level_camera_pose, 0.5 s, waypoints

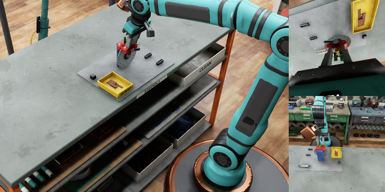R -14 919 1346, -20 96 18, -67 0 -74, 28. Camera 1071, 3 67 74, 100 -4 0
R496730587480596518433500426028

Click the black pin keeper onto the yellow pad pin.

R495722581479596519433500426028
